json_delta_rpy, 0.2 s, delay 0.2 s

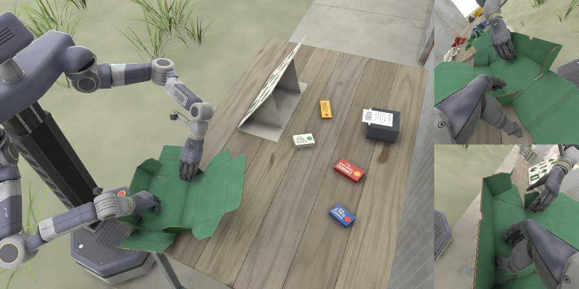R 453 -59 839, 0 -2 -100, 19 98 -2, 42, tips 15 18 124, 22 74 126, 4 76 125, -12 76 121, -27 78 110. L 514 170 875, -13 1 -99, -14 99 3, 96, tips 15 12 123, 21 -106 124, 4 -107 125, -13 -107 121, -28 -105 102. Base. Camera 1052 -436 1922, -35 54 -76, 89 45 -9

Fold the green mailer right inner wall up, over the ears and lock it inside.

{"right": {"position": {"x": -9.7, "y": -0.2, "z": 1.1}, "rotation": {"roll": -0.3, "pitch": 0.0, "yaw": -2.5}, "grip": 0.45, "index": {"index_x": -1.0, "index_y": 1.7, "index_z": -0.2}}, "left": {"position": {"x": 5.0, "y": -1.8, "z": -2.6}, "rotation": {"roll": -0.1, "pitch": -0.2, "yaw": -2.1}}}
